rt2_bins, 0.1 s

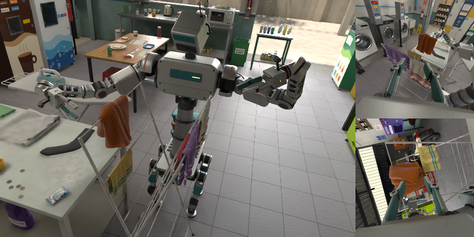R 643 -470 1199, 29 93 -21, -8 -19 -98, 60. L 528 369 1447, 42 -81 -41, -90 -43 -7, 60. Camera 1616 353 1922, -82 -21 -53, -29 96 7

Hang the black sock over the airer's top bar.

0 111 120 123 119 137 119 148 128 128 128 128 128 128 148
